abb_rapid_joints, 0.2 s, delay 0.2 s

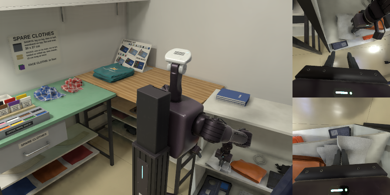R joints 62 14 -102 48 -49 -6 -69, 553 -100 452, 10 12 -99, -22 97 9, 3. L joints 79 18 -126 113 -41 -57 -14, 386 11 573, 54 -16 -82, -12 -99 11, 39. Torso joints 529. Base. Camera -848 -666 1661, 65 62 -43, 70 -72 2
T_ROB_R: MoveAbsJ [61.7,14.1,-101.8,48.3,-49.2,-6.3,-69.1], vmax, fine, tool0;
T_ROB_R: g_MoveTo 3.4;
T_ROB_L: MoveAbsJ [79.0,17.7,-125.9,113.2,-40.9,-57.4,-14.3], vmax, fine, tool0;
T_ROB_L: g_MoveTo 39.3;
Set_torso [529.4];
Set_base [0.0,0.0,0.0];

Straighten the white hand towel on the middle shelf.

T_ROB_R: MoveAbsJ [62.3,14.8,-101.5,49.9,-49.9,-6.8,-68.5], vmax, fine, tool0;
T_ROB_R: g_MoveTo 5.1;
Set_base [0.1,0.0,0.0];
